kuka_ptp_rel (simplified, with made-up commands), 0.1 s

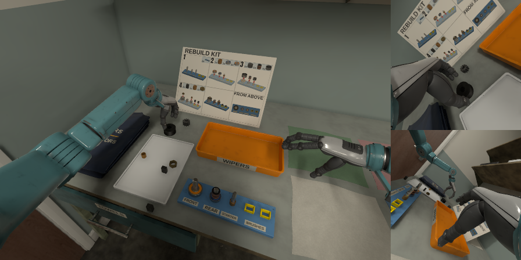R joints 109 34 -143 72 -143 -51 -127, 574 -132 139, 12 56 -82, 18 80 57, 96, tips 15 -12 123, 21 106 124, 4 106 125. L joints 61 32 -34 64 42 -65 8, 674 329 82, 0 0 -100, -100 7 0, 63, tips 15 -7 125, 21 -85 126, 4 -85 126. Torso joints 283. Base. Head 20 41. Camera 157 29 546, 71 26 -66, 34 -94 0

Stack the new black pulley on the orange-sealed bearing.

R: PTP_REL {A1 -0.02, A2 -0.02, A3 0.00, A4 -0.05, A5 0.00, A6 -0.03, A7 0.01}
L: PTP_REL {A1 0.74, A2 -0.91, A3 -0.05, A4 -3.19, A5 0.30, A6 1.54, A7 -1.70}
L: GRIP(63.2)
